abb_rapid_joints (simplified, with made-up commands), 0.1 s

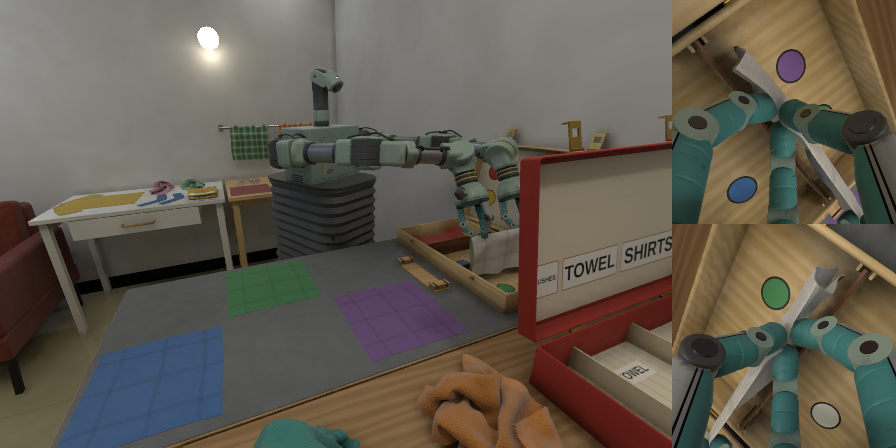R joints 94 1 -99 59 -143 98 57, 693 -22 145, 46 -22 -86, -78 37 -51, 5, tips 0 -7 146, 10 7 147, -11 8 147. L joints 89 17 -89 50 -116 71 -11, 761 123 145, 46 -21 -86, 78 -37 50, 5, tips 0 6 145, 11 -7 147, -11 -7 147. Torso joints 289. Base. Camera 966 -885 484, -66 67 -34, 72 70 -3
T_ROB_R: MoveAbsJ [94.0,0.5,-98.9,58.9,-142.5,97.8,57.1], v10, fine, tool0;
T_ROB_R: g_MoveTo 5.3;
T_ROB_R: Set_thumb [0.0,-6.5,145.5];
T_ROB_R: Set_index [10.0,7.2,146.8];
T_ROB_R: Set_middle [-10.6,7.5,147.1];
T_ROB_L: MoveAbsJ [89.4,17.5,-88.6,50.3,-115.5,71.1,-11.2], v10, fine, tool0;
T_ROB_L: g_MoveTo 5.2;
T_ROB_L: Set_thumb [0.0,5.5,145.1];
T_ROB_L: Set_index [10.9,-7.3,147.0];
T_ROB_L: Set_middle [-10.8,-7.5,147.2];
Set_torso [289.3];
Set_base [0.0,0.0,0.0];

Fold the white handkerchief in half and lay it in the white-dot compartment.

T_ROB_R: MoveAbsJ [93.7,1.3,-98.4,62.6,-141.3,99.6,58.6], v150, fine, tool0;
T_ROB_R: g_MoveTo 1.6;
T_ROB_R: Set_thumb [0.0,-2.6,143.1];
T_ROB_R: Set_index [10.3,5.4,147.2];
T_ROB_R: Set_middle [-10.0,5.7,147.2];
T_ROB_L: MoveAbsJ [89.8,20.0,-90.0,55.2,-115.7,74.0,-9.7], v200, fine, tool0;
T_ROB_L: g_MoveTo 1.6;
T_ROB_L: Set_thumb [0.0,2.8,143.6];
T_ROB_L: Set_index [10.2,-6.1,146.5];
T_ROB_L: Set_middle [-9.9,-5.7,146.5];
Set_base [0.0,-0.1,0.0];
